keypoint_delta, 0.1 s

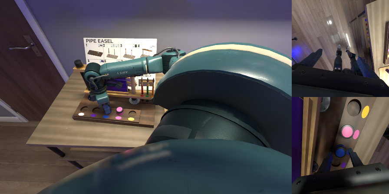R -196 513 393, 1 100 -1, 40 -1 -92, 50. L -388 256 -33, 0 100 0, 56 0 83, 110. Base. Head -56 48. Camera 593, 0 75 67, 100 0 0

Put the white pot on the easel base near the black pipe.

R502452501500500500500500500 L500500500 B500500500
